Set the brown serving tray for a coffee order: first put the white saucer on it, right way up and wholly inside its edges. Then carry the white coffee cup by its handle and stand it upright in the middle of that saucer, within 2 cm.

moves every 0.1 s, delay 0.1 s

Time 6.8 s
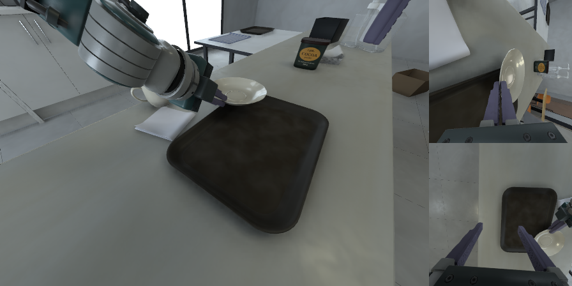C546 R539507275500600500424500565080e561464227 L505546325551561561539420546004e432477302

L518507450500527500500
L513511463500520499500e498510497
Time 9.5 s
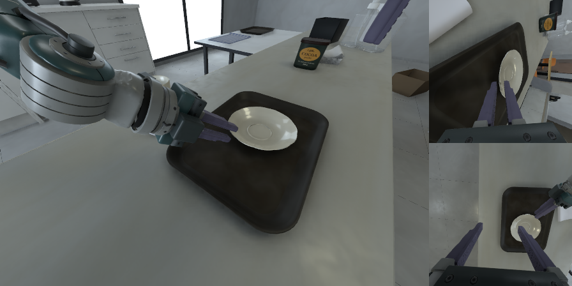C546 R539507275500600500424500565080e561464227 L507550304569561539552421532016e425482299

L461483517486480500500
L456487524482475501500
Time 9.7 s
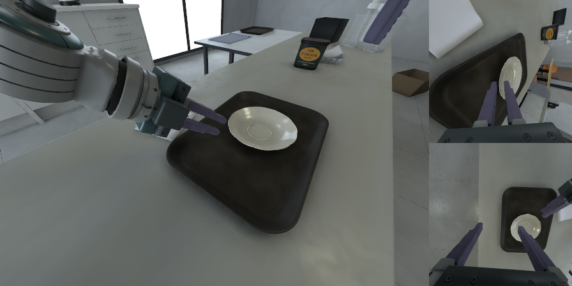C546 R539507275500600500424500565080e561464227 L500546306565564541549424542016e419478296

L454490528479472501500
L454491528479471501500
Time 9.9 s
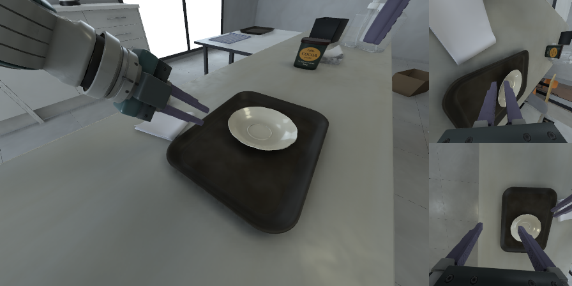C546 R539507275500600500424500565080e561464227 L491544311556570543540431560020e412474292

L453491528479470501500
L452491528478470501500
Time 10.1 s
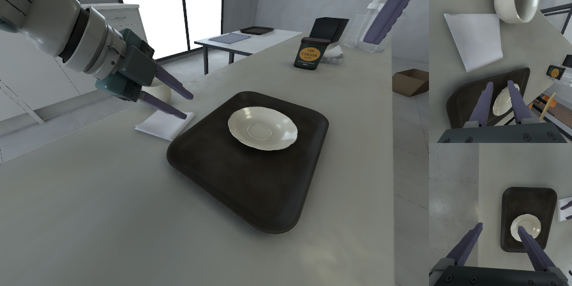C546 R539507275500600500424500565080e561464227 L482542316548577543527441576034e405471287

L452491527478470500500
L453491526478470500500
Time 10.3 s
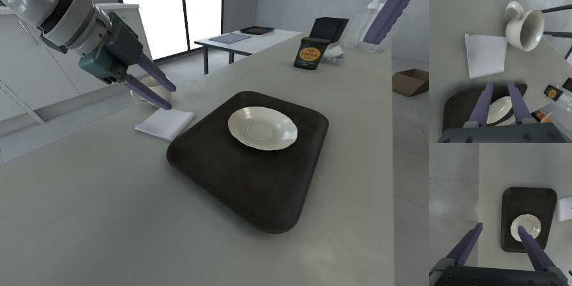C546 R539507275500600500424500565080e561464227 L472540322539583540511453587034e401469283

L454491524478471501500e496499494
L455491524478471501500e501501500
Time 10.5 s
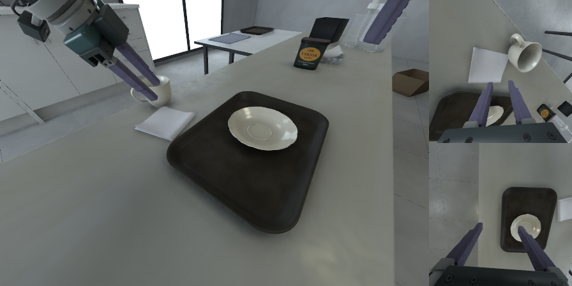C546 R539507275500600500424500565080e561464227 L463538327531588535492466594034e399468280

L456490523479471501500e504502505
L458492522480472501500
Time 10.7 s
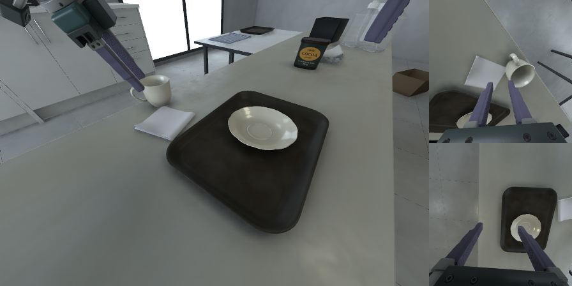C546 R539507275500600500424500565080e561464227 L454536332525593527474480594034e399468280

L466499519483477500500
L476507516487482500500
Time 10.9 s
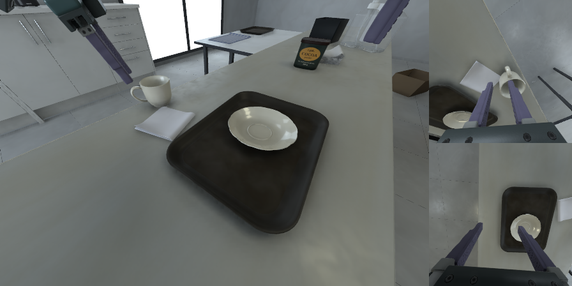C546 R539507275500600500424500565080e561464227 L446535336520596518457492590034e400468281

L487514509492490501500
L495515505
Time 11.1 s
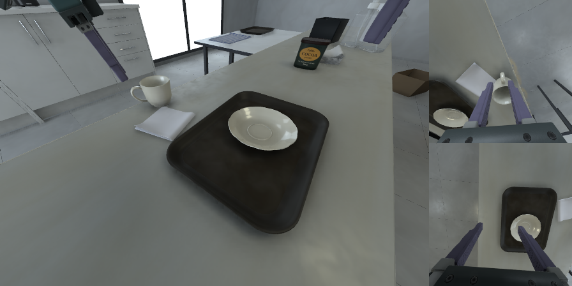C546 R539507275500600500424500565080e561464227 L442536339519597512448500585034e402468284

L499510502500499501500
hold
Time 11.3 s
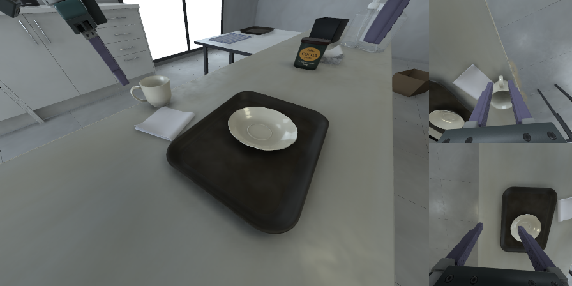C546 R539507275500600500424500565080e561464227 L442539340518598511446501584034e404468286

hold
hold
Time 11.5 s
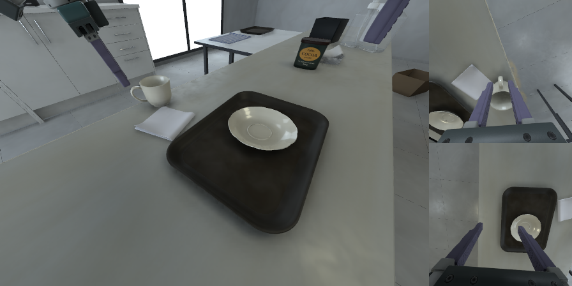C546 R539507275500600500424500565080e561464227 L442540340518598511446500584034e404468286

L500503500
L501507501
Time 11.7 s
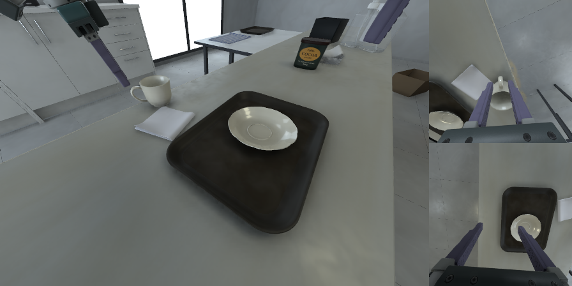C546 R539507275500600500424500565080e561464227 L442540340518598511446500584034e404468286

L503513502500501500500
L505517502
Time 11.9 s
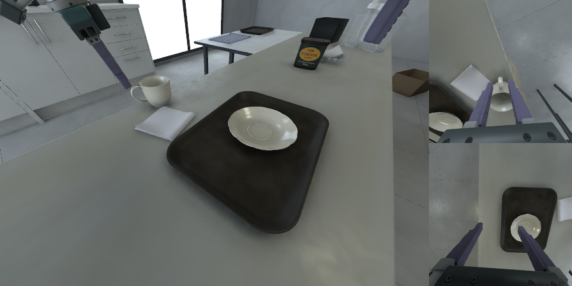C546 R539507275500600500424500565080e561464227 L442541340518598511446500584034e405468287

L505519502
L504519502
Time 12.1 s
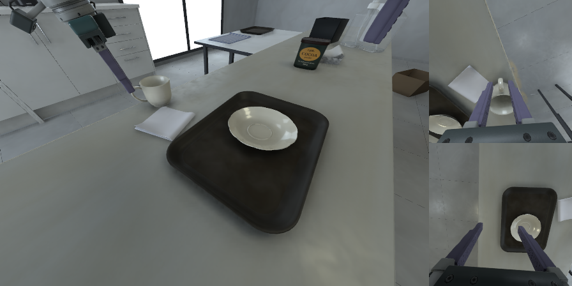C546 R539507275500600500424500565080e561464227 L443545341518598511447500585034e406469288

L503517503
L502514502
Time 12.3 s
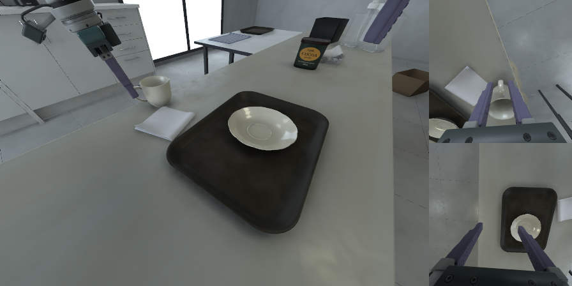C546 R539507275500600500424500565080e561464227 L444549341518598511447500585034e407469289

L502510501
L501506501
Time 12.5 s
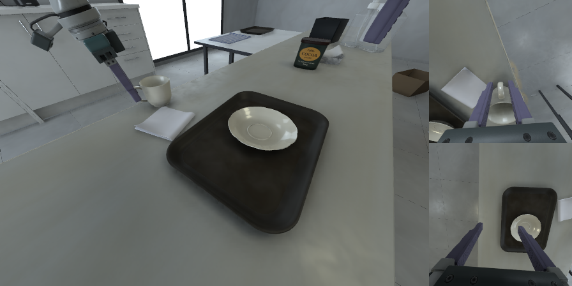C546 R539507275500600500424500565080e561464227 L444551342518598511447500585034e409470290

L501503501
hold
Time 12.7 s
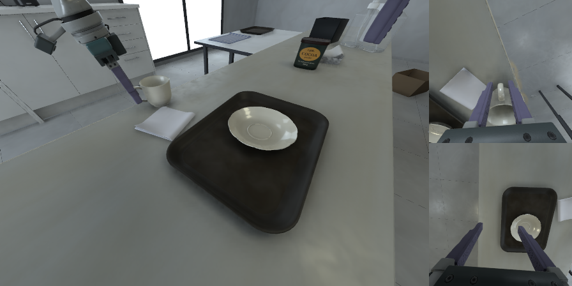C546 R539507275500600500424500565080e561464227 L444552342518598511447500585034e409470291

hold
L499500500500501500466
hold
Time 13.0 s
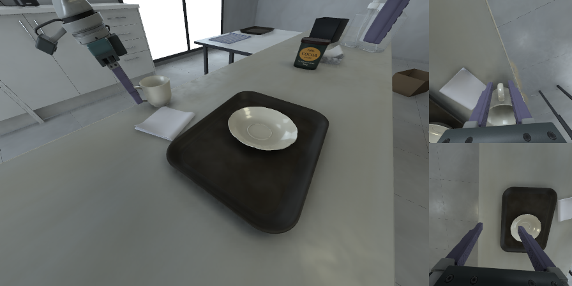C546 R539507275500600500424500565080e561464227 L444552342518598511447500585034e409470291

L500500500500500500500
hold
